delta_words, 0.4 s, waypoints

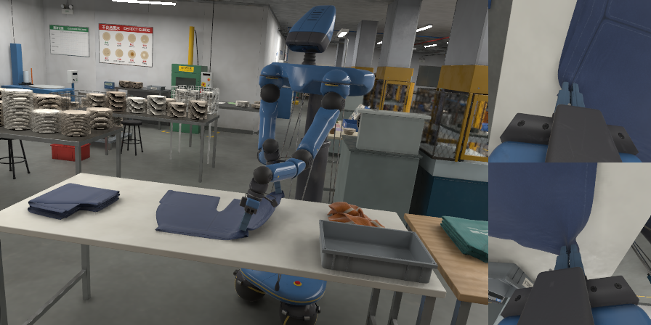R 216 595 1792, 26 95 -17, 5 17 98, 7. L 47 639 1431, -28 95 -17, -1 17 98, 7. Base. Camera 687, 2 25 97, 100 -8 0

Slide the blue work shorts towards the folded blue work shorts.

R left 80 up 99 away 11 tipnear 16 ccw 4 tipright 22 open 1 L left 32 up 46 away 9 tipnear 15 ccw 2 tipright 19 open 1 B500500500
